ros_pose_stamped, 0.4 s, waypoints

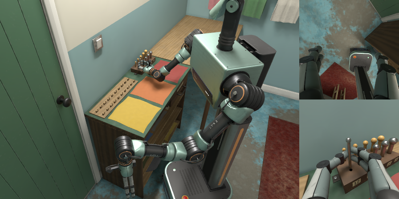R 276 -725 888, 39 -92 -3, -92 -39 0, 2, tips 0 -9 145, 12 10 146, -12 10 146. L 545 237 894, 0 0 -100, 0 -100 0, 126, tips 0 75 145, 12 -74 147, -12 -74 147. Base. Camera 581 764 1828, -19 -73 -66, -97 24 1
right_pose: {position: {x: 0.2758, y: -0.7254, z: 0.8875}, orientation: {x: 0.600, y: -0.396, z: 0.581, w: 0.383}}
right_gripper: {position: 0.0018}
right_thumb: {thumb_x: 0.0000, thumb_y: -0.0091, thumb_z: 0.1449}
right_index: {index_x: 0.0115, index_y: 0.0095, index_z: 0.1464}
right_middle: {middle_x: -0.0115, middle_y: 0.0100, middle_z: 0.1458}
left_pose: {position: {x: 0.5451, y: 0.2367, z: 0.8942}, orientation: {x: -1.000, y: 0.000, z: 0.000, w: 0.001}}
left_gripper: {position: 0.1261}
left_thumb: {thumb_x: 0.0000, thumb_y: 0.0751, thumb_z: 0.1454}
left_index: {index_x: 0.0115, index_y: -0.0741, index_z: 0.1465}
left_middle: {middle_x: -0.0115, middle_y: -0.0741, middle_z: 0.1465}
base: {forward: 0.0000, left: 0.0000, turn_left: 0.000}

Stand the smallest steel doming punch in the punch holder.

right_pose: {position: {x: 0.2754, y: -0.7259, z: 0.8811}, orientation: {x: 0.599, y: -0.397, z: 0.580, w: 0.384}}
right_gripper: {position: 0.0003}
right_thumb: {thumb_x: 0.0000, thumb_y: 0.0042, thumb_z: 0.1386}
right_index: {index_x: 0.0115, index_y: -0.0016, index_z: 0.1418}
right_middle: {middle_x: -0.0115, middle_y: 0.0007, middle_z: 0.1417}
left_pose: {position: {x: 0.5450, y: 0.2367, z: 0.8942}, orientation: {x: -1.000, y: 0.000, z: 0.000, w: 0.001}}
base: {forward: 0.0000, left: 0.0001, turn_left: 0.000}
